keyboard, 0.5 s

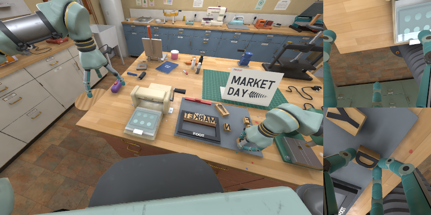R 403 522 207, 0 100 0, -27 0 -96, 30, tips 0 -48 147, 8 6 147, -9 5 147. L -261 297 407, 0 100 0, 100 0 9, 142, tips 0 82 147, 71 -41 147, -71 -41 147. Base. Camera 561, 0 75 66, 100 0 0

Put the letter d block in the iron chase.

R> a16 r36 w7 x15
